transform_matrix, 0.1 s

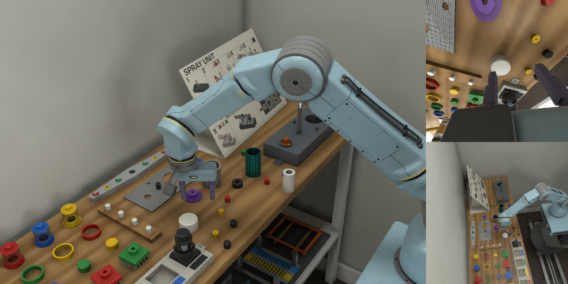R 615 169 85, 1 -1 -100, -83 -56 0, 59. Base. Camera -19 835 807, 53 -66 -53, -79 -61 -4
matrix: 0.559 -0.829 0.005 0.615 -0.829 -0.559 -0.007 0.169 0.009 0.000 -1.000 0.085; gripper: 0.059
base: 0.000 0.000 0.000

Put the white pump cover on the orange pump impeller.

matrix: 0.544 -0.839 0.005 0.619 -0.839 -0.544 -0.006 0.201 0.008 -0.001 -1.000 0.067
